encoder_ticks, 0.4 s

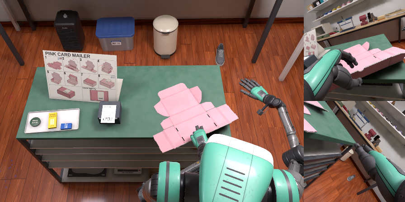R joints 60 35 -50 48 104 -34 -64, 722 -260 839, 39 16 -91, 70 59 40, 30, tips 55 104 75, 27 143 96, 4 153 102, -18 145 97, -39 122 85. L joints 13 19 -55 137 -41 -94 77, 400 33 924, 49 -16 -86, -81 -45 -38, 38, tips 15 -19 125, 23 -72 125, 6 -71 125, -10 -40 66, -22 -39 60. Torso joints 252. Base. Camera -267 216 2237, 55 6 -83, 8 -100 -2
2731,2442,1483,2599,3235,1662,1315,30,55,104,75,27,143,96,4,153,102,-18,145,97,-39,122,85,2192,2259,1423,3605,1583,980,2928,38,15,-19,125,23,-72,125,6,-71,125,-10,-40,66,-22,-39,60,252,0,0,2048

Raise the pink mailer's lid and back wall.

2731,2442,1483,2599,3235,1662,1315,30,56,103,75,27,144,96,4,153,102,-18,145,97,-39,122,85,2181,2273,1429,3587,1586,1009,2950,25,15,-25,125,23,-67,125,6,-67,125,-10,-40,66,-21,-39,60,252,0,0,2048
